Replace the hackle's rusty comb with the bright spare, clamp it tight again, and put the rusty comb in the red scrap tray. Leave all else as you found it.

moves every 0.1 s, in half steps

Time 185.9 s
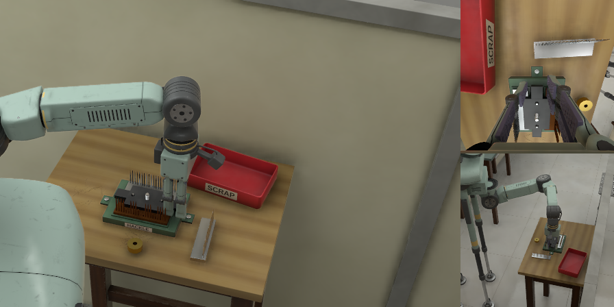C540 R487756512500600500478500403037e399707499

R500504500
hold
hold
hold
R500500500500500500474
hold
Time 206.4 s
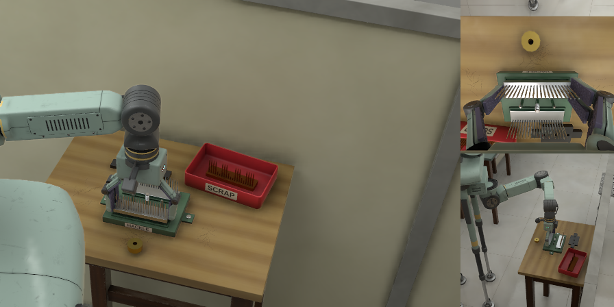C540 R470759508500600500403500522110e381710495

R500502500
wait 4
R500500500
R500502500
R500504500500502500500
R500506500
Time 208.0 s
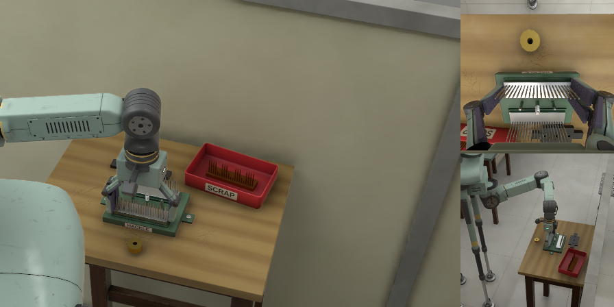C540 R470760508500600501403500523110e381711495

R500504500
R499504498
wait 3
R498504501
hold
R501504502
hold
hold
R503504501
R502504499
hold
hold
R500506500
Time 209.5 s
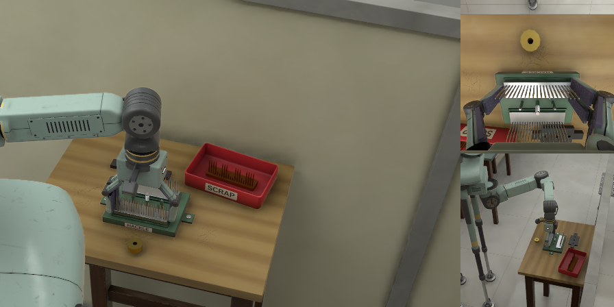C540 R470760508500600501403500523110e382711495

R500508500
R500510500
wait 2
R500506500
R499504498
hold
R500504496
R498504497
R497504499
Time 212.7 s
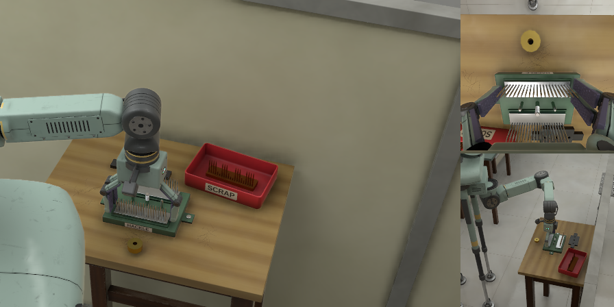C540 R470760508500600500402500522117e381711495

R500460500
R501440502
R502432503502496499500
R503434508503490498500
R505454518507474496500
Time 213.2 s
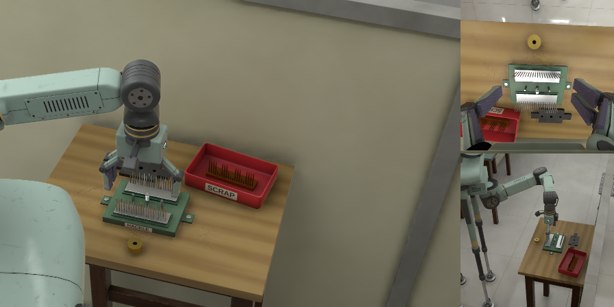C540 R470744509501600502401501516117e383703494

R509478532511456491500
R512492545516442485500
R513496551519434481500
R513500551517432478500
R514500552517430475500
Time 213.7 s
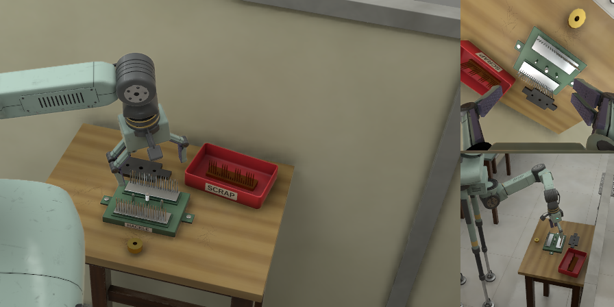C540 R474743522511597520410518461117e380699492

R514500552515432471500
R514498552513434468500
R512500545510442470500
R509500537509452473500
R506500525507468481500
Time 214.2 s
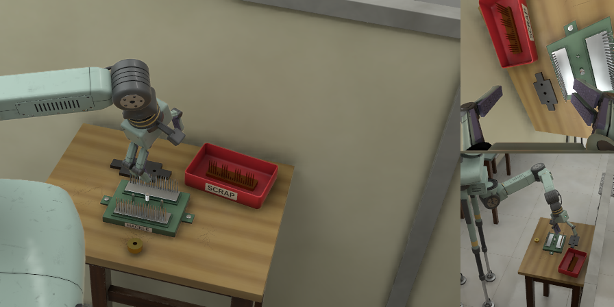C540 R477742534520591538449542425117e378699491

R504500514502482489500
hold
hold
hold
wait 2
R499500503498498501460
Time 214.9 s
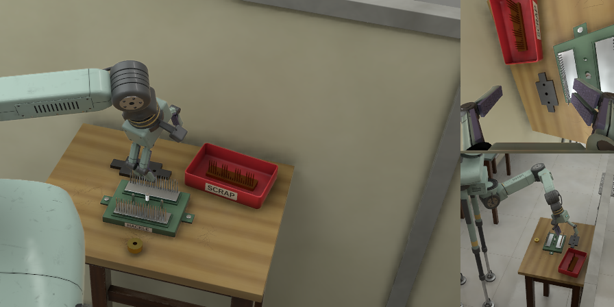C540 R477742535520590539454544423117e378700491

R500500504494496502460
R505500508483490503460
R509502514474484507460
R511502521464478511460
R512504523461474513460
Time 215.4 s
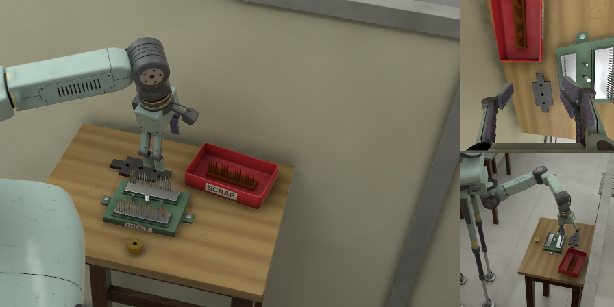C540 R479743539510598519464522409081e388699494

R510516520465476515460
R509534518471478514460
R506556513480484510500
R504570507492492505500
R501566502497498502500
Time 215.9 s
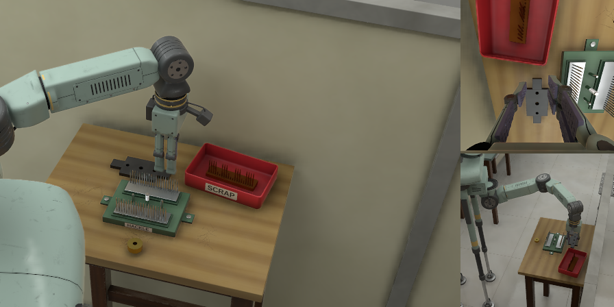C540 R481756542500600500477500403036e402704499

R500552500
R498534501
R500520500
R502508499
R500504500
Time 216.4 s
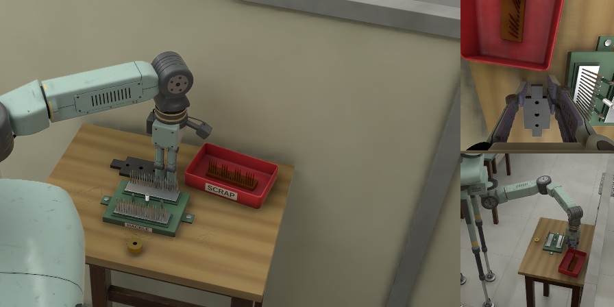C540 R481762542500600500477500403036e402708500

hold
hold
hold
R500500500500500500474
hold
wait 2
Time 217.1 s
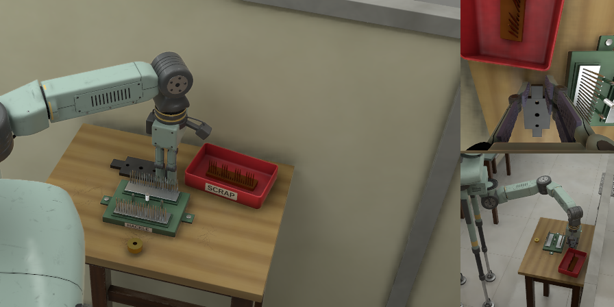C540 R481763542500600500477500403025e402708500

hold
hold
hold
hold
hold
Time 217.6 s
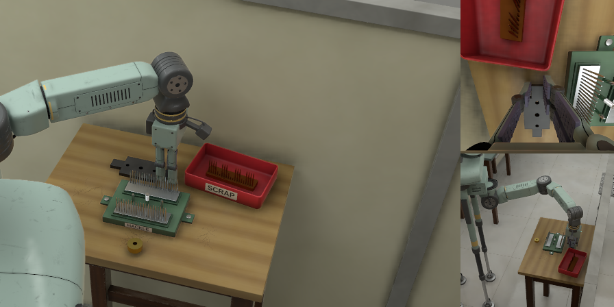C540 R481763542500600500477500403022e402708500

hold
R500492500
R500480500
R501454497
R503432493
R506422475
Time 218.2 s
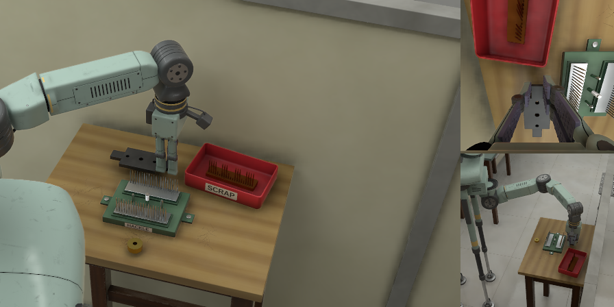C540 R481754542500600500477500403022e402704499

R509432454e497470492
R515456427501498502500
R520478404
R520494400
R515504412
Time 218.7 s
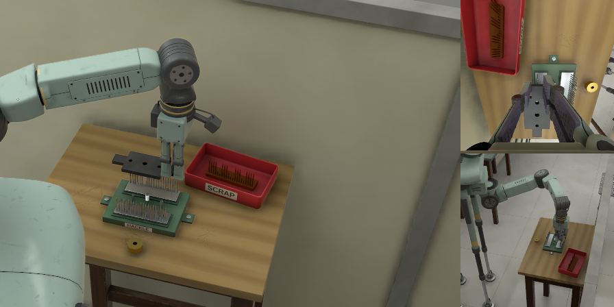C540 R485743522500600501478501403022e400698497

R512518440
R507530467
R503530486
R500522496
R500512500
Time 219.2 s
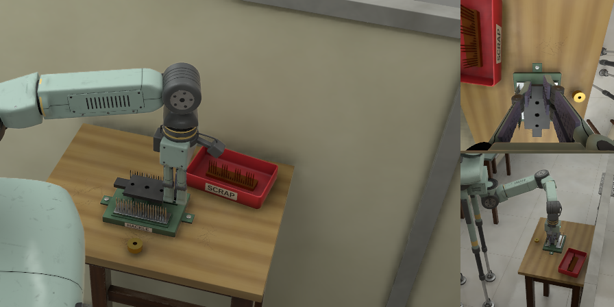C540 R487749513500600500478500403022e399699497

R501508502
hold
hold
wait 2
R499500498
R499502498500498500500
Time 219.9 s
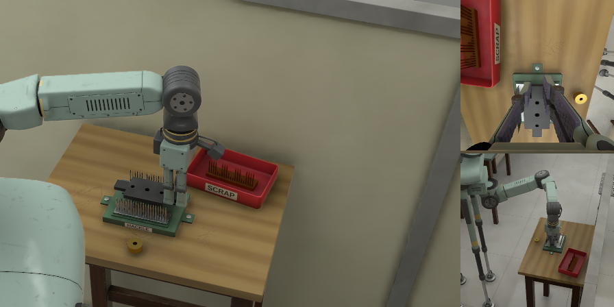C540 R487751513500600500478500403022e399700497

R500504500
R500506500
R502506499
hold
R500502500
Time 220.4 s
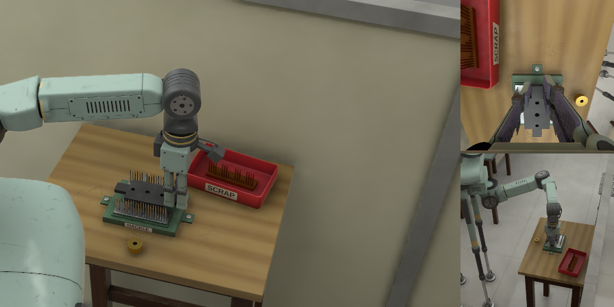C540 R487752513500600500478500402022e399701498

hold
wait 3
R500502500
R500508500
R500514500
R500516500
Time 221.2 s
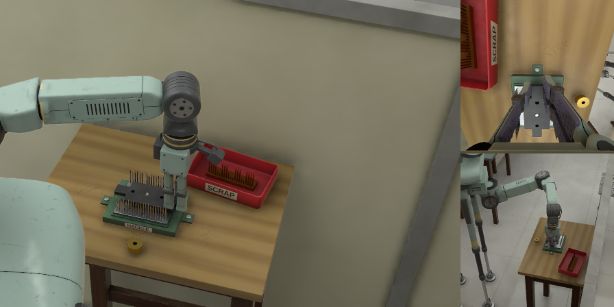C540 R487754513500600500478500402022e398701498

R499516498
R499510498
R500506500
hold
hold
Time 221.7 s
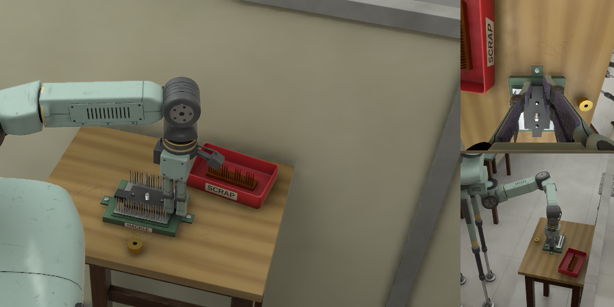C540 R487756513500600500478500402022e398703498

R500500500500500500515
R500498500
hold
R500498500
R500494500
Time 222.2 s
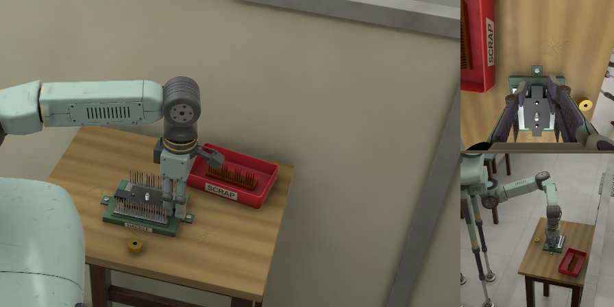C540 R487756513500600500478500402037e398702498

R500484500
R500464500
R500448500
R498446497502498499500
R495458492502492499500
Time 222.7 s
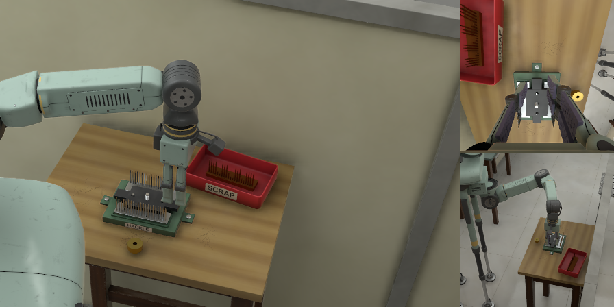C540 R487747512500600500478500402037e399698497

R485474484504476495500
R475490468509460492500
R465498456511446488500
R460500447511436484500e428496477
R456500445510432479500e426516481
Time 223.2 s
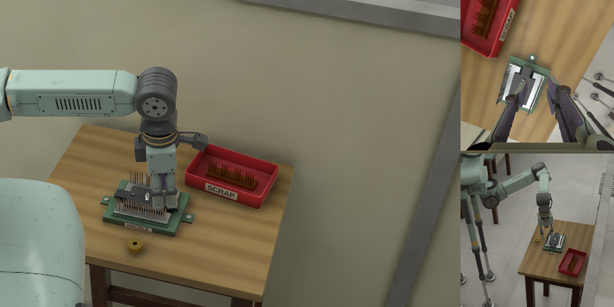C540 R480743503507599510519509402037e386693492

R456500445509430477500e426506473
R457504444506430475500e429490462
R457508444505432473500e430486457
R462520451504440476500e441494464
R467528459502450480500
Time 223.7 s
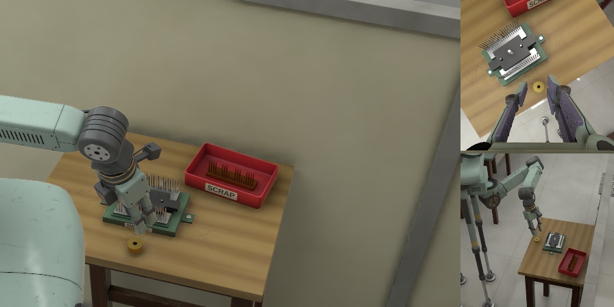C540 R468745489518595526574504432037e367692482

R480524472500468486500
R490516488499484491500
R497508495
hold
R500500500
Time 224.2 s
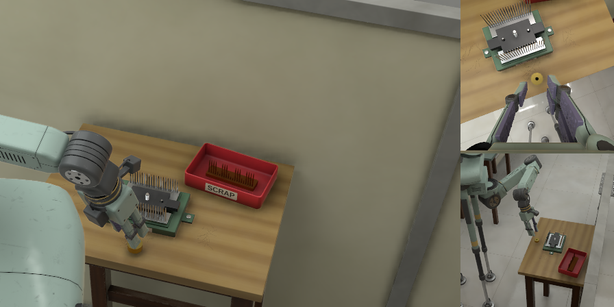C540 R465749484521593529583498445037e363693480

hold
hold
hold
R501500502498498501504
R502500503492494503500
R505500508483486506500e527520528
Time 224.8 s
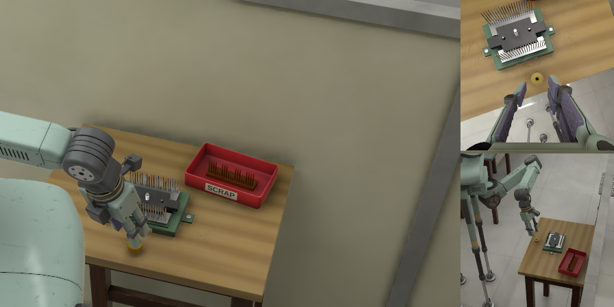C540 R465749485520594527584497447040e364692480

R507502512474478512500e542526540
R510506512469472518500e553506535
R511512514467470519500
R507526512475476516500
R505542508483484511500
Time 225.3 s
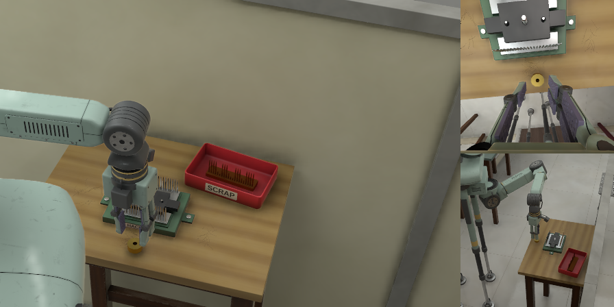C540 R468753488501600502595499470041e376695489

R502546503492490505500
R501540502
R500526500
R500514500
R500508500
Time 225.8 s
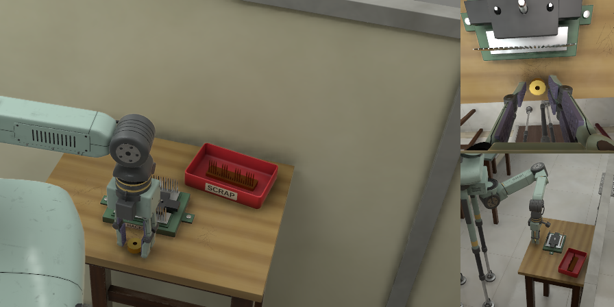C540 R468761489500600500596500473041e378699491

hold
hold
R500500500
hold
hold
R500500500500500500478
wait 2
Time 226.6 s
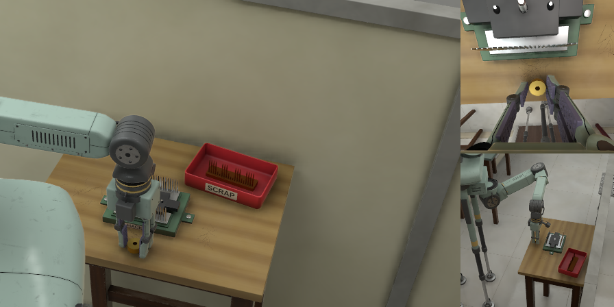C540 R468761489500600500596500473030e378699491

hold
hold
hold
hold
hold
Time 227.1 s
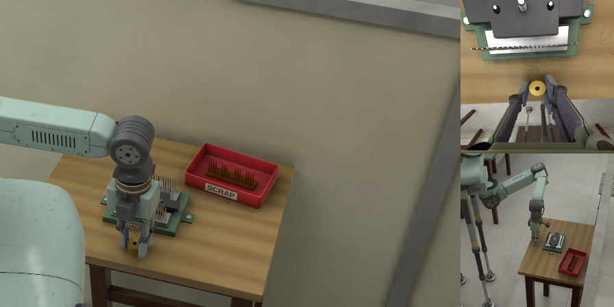C540 R468761489500600500596500473028e378699491

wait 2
R500492500
R499482503500496500500
R502456511500484500500
R504434521500470500500
R504426533498450501500e511482498
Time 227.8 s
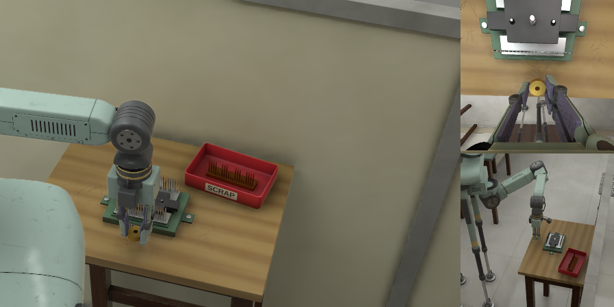C540 R469753491500600500599500484028e378694489

R505432544498434501500e514492503
R506456551500426500500e515480498
R509476551501420502500e515488502
R510490553501418502500e517504508
R507500552500422500500e515500505
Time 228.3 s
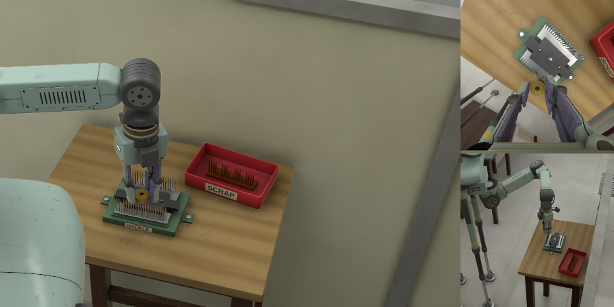C540 R470742504500600499586501551028e382692490

R506504551502424499500e513486499
R507506548503428501500e513484499
R506518539503442501500e510510508
R503528527500460500500e505532516
R501530513500478500500e501530513
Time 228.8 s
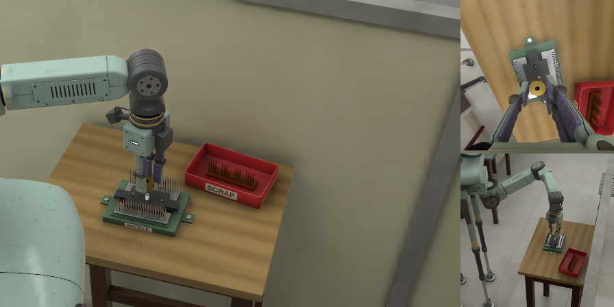C540 R472746516500600499544501590028e385694492

R500522504500492500500
R500512500
R500506500
hold
hold
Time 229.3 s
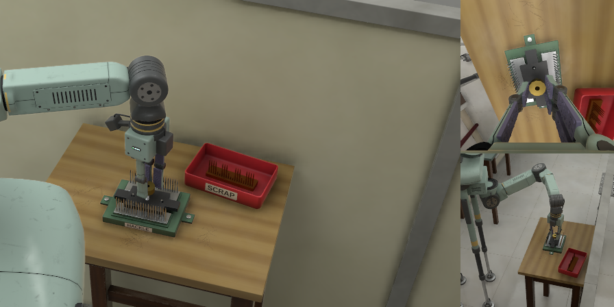C540 R472749516500600499540501592028e385696493

hold
R500500500500498500500
R500500500500492500500
R500502500500482500500
R499504498502472499500
R499508498502468499500
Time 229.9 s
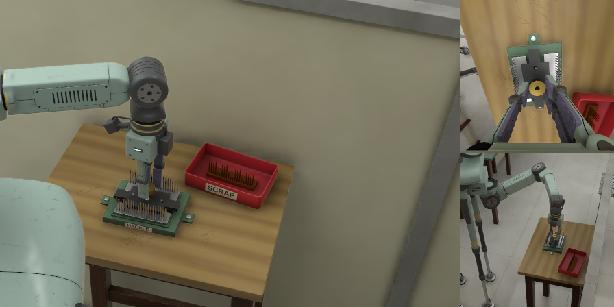C540 R472750516500600500528500596028e385695492

R500510500500470500500
R500508500498478501500
R500506500500488500500
hold
R500502500
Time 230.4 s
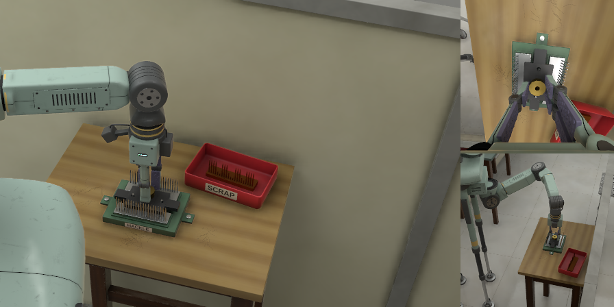C540 R472752516500600500512500599028e385694492

hold
hold
R500502500500514500500
R500502500500530500500
R500502500500536500500
R500502500500536500500
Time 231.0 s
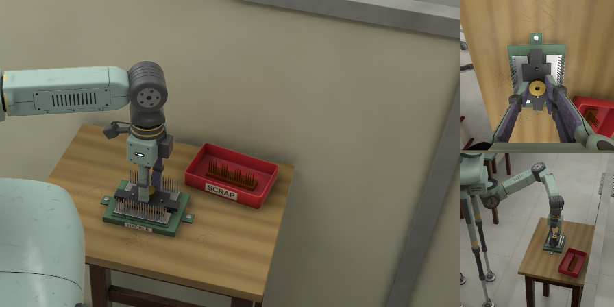C540 R472752516500600500528500596028e385695492

R500502500500546500500
R500502500500562500500e498526508
R500502500500582500500
R500502500500602500500
R500502500499608498500
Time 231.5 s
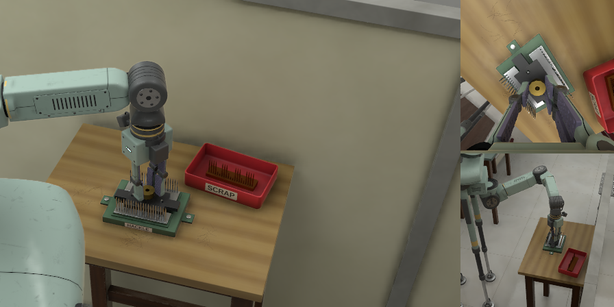C540 R472752516500600500582500558028e385701494

R500502500499608498500
R500502500500610500500
R502502499500612500500
R502502499499612498500e501506502
R502502499499612498500
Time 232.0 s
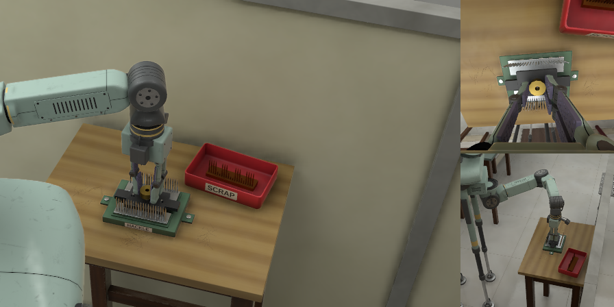C540 R472752516500600500592500461028e385706496

R502502499499612498500
R502502499499610498500e500500500
R502502499499610498500e498488497
R502502499499610498500
R501502497499612498500e502512503
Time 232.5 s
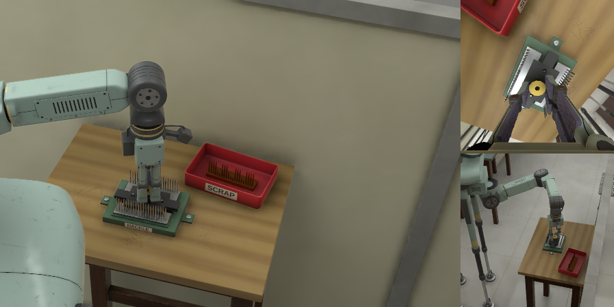C540 R472752516500600500513500401028e385706496

R501502497499612498500e499496498
R501502497497612499500
R501502497498612501500
R501502497500612500500e499494498
R501502497498612501500
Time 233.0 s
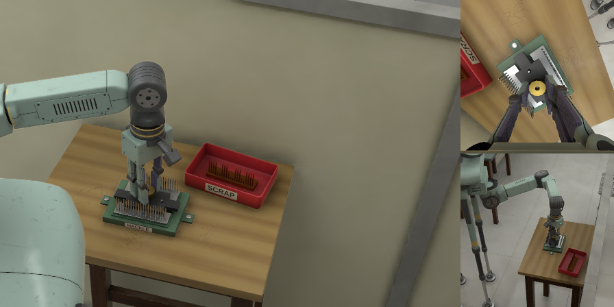C540 R472752516500600500422500438028e385706496

R499502498498612501500
R499502498498610501500e500500500
R499502498498610501500e498486497
R499502498498612501500
R499502498498612501500
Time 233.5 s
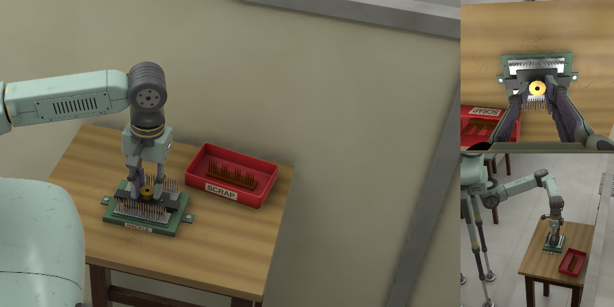C540 R472752516500600500407500536028e385706496

R499502498498608501500
R499502498500592500500
R500502500500568500500
R500502500498540501500
hold
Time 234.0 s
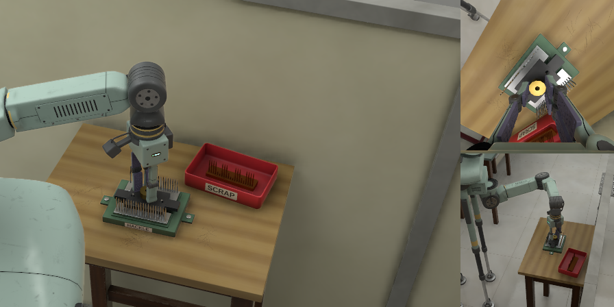C540 R472752516500600500455500589028e386711497

hold
hold
R500502500500498500510
R500502500500492500507
R500502500498470501500
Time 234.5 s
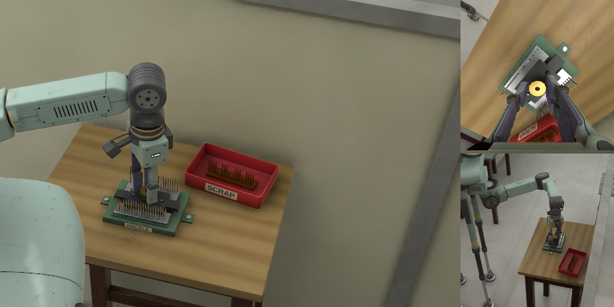C540 R472752516500600500451500587036e386711497

R500498500498444501500
R500498500500420500500
R498500501500402500500
R500500500500396500500
R500498500500396500500
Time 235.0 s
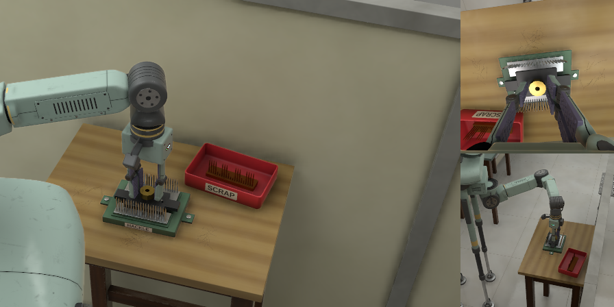C540 R472752516500600499403500524036e385706496

R500498500500394500500
R500500500500392500500
R500500500500394500500
R500500500500394500500
R500500500500394500500
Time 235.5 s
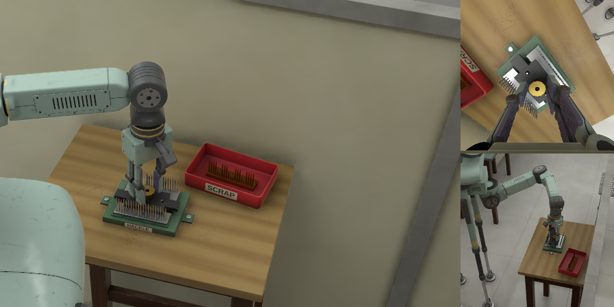C540 R472752516500600500427500432036e385699494

R500500500500394500500
R500498500500392500500
R498500501500392500500e501494497
R500500500500394500500
R500500500500396500500e499510503
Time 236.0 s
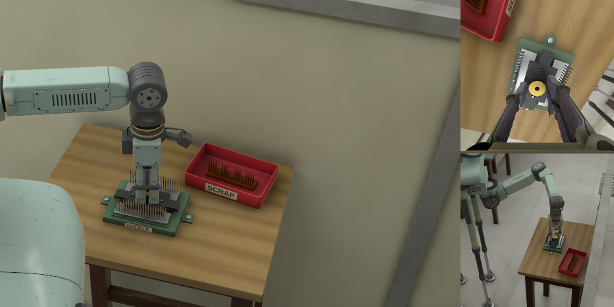C540 R472752516500600500518500402036e385694492

R500498500500394500500
R500502500500394500500e500498500
R500500500500392500500e499506503
R502500499500394500500
R500500500500396500500e500500500
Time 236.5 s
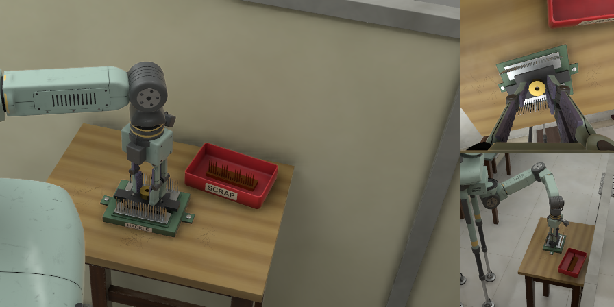C540 R472752516500600500592500461036e385695492

R500498500500396500500e499506503
R500502500500412500500
R500502500500430500500
R500500500500460500500
hold
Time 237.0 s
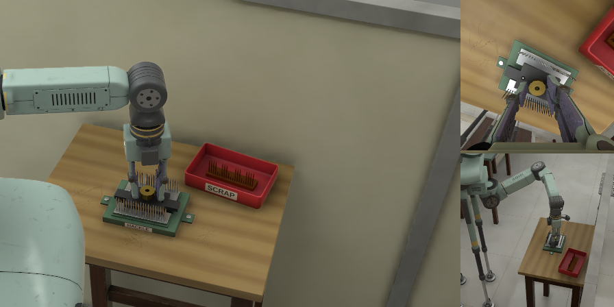C540 R472752516500600500598500522036e385693491

R500500500
hold
R500500500500500500486
R500500500500502500500
hold
R500500500500504500500
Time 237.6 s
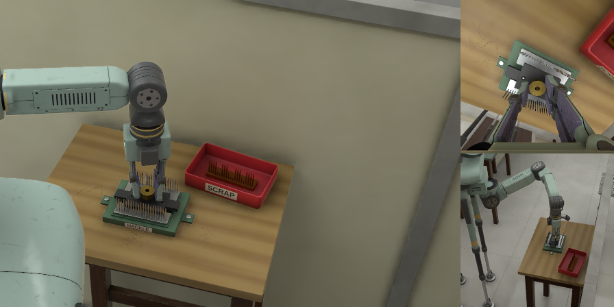C540 R472752516500600500598500521029e385693491

R500500500500508500500
R500500500500528500492
R500500500500554500500
R502500499500580500500
R502500499499596498500
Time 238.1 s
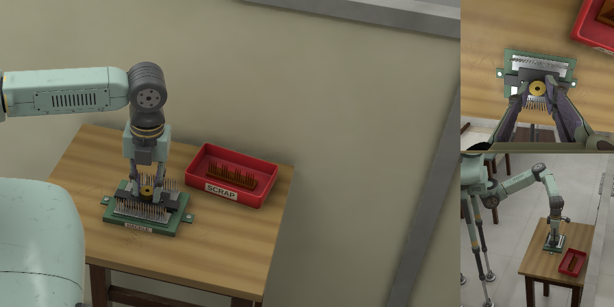C540 R472752516500600500599500483028e385696493

R502500499499606498500
R502500499500606500500
R502500499499608498500e502536511
R502500499499606498500
R502500499499608498500
